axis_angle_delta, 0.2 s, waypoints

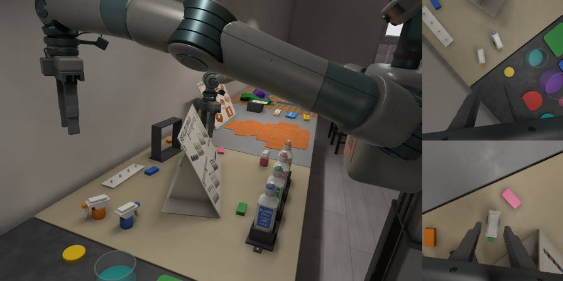R 708 -348 96, 0 0 -100, -85 52 0, 48. L 791 380 319, 0 0 -100, -87 50 0, 49. Base. Camera 252 879 563, 31 -88 -36, -93 -36 9

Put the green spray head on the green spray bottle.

right position: -0.2 -0.2 -2.8; rotation: -0.02 -0.07 -1.00 0.5
left position: 0.0 0.0 0.0
base: 0.0 0.0 0.0
